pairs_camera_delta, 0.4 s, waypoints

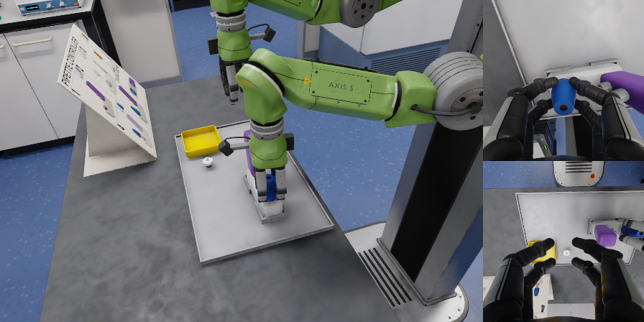R -8 -156 773, 7 76 65, 27 61 -75, 26, tips 18 -21 146, 18 21 146, -18 21 146, -18 -21 146. L 58 59 702, 8 76 64, -8 -64 77, 14, tips 19 15 145, 18 -15 145, -18 -14 144, -18 15 145. Base. Camera 570, -7 -76 -65

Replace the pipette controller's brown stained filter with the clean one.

R: position x=+0 y=+0 z=+0 grip=+1 thumb thumb_x=+0 thumb_y=+0 thumb_z=+0 index index_x=+0 index_y=+0 index_z=+0 middle middle_x=+0 middle_y=+0 middle_z=+0 ring ring_x=+0 ring_y=+0 ring_z=+0 | L: position x=-1 y=-1 z=-1 rotation rx=-2.0 ry=-22.4 rz=-19.2 grip=+2 thumb thumb_x=+0 thumb_y=+1 thumb_z=+0 index index_x=+0 index_y=-1 index_z=+0 middle middle_x=+0 middle_y=-1 middle_z=+0 ring ring_x=+0 ring_y=+1 ring_z=+0 | base forward=+0 left=+0 turn_left=+0.0
